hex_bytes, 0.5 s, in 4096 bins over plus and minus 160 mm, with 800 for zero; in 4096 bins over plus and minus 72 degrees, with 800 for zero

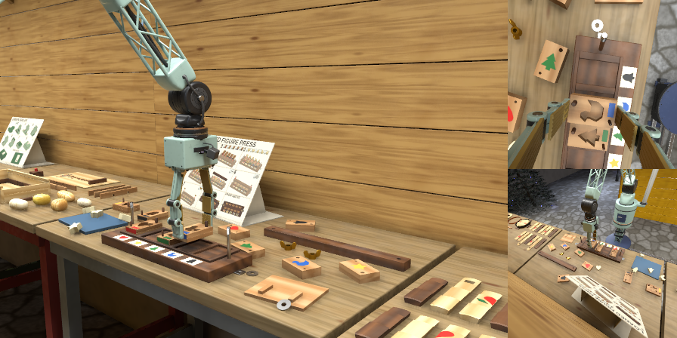R -165 375 1275, -1 100 1, -66 0 -75, 91. Base. Camera 1306, 0 17 98, 100 1 0

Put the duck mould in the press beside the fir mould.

81E80885A800800800874800800800
